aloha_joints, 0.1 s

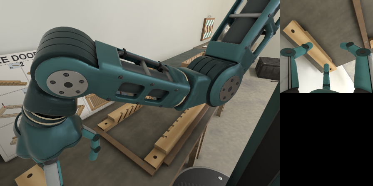R joints -35 28 86 -23 -81 -146, 513 249 80, -1 0 -100, -100 4 1, 86, tips 0 -52 152, 44 25 152, -44 25 153. Torso joints 710. Base. Camera 337 394 357, 15 -86 -48, -99 -16 -2
[-0.604, 0.480, 1.505, -0.397, -1.413, -2.549, 0.58, 0.000, -0.052, 0.152, 0.044, 0.025, 0.152, -0.044, 0.025, 0.153, 0.710, 0.000, 0.000, 0.000]

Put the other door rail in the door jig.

[-0.644, 0.582, 1.268, -0.397, -1.277, -2.512, 0.58, 0.000, -0.052, 0.153, 0.045, 0.026, 0.153, -0.045, 0.026, 0.153, 0.710, 0.000, 0.000, 0.000]
